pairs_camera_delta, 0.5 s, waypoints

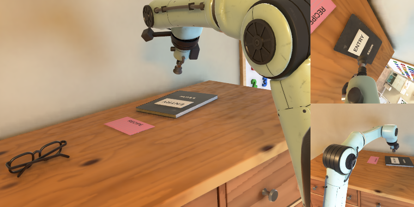R 60 -87 964, -11 66 75, -13 -75 65, 40. Camera 305, -9 -96 -28

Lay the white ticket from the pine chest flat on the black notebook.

position x=+13 y=-16 z=-56 rotation rx=+16.3 ry=-2.9 rz=+4.7
